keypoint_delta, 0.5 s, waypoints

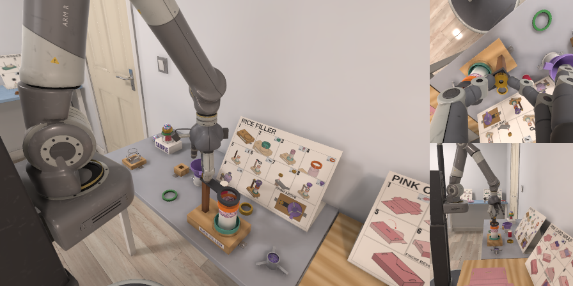R -15 448 601, 0 100 0, -17 0 99, 21, tips 0 -24 176, 30 106 171, 0 21 177, -30 109 169. Camera 654, 2 49 87, 100 -3 0

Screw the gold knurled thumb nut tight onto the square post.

R502500500473499522526499477t500505498i500503498m500493498r500487507
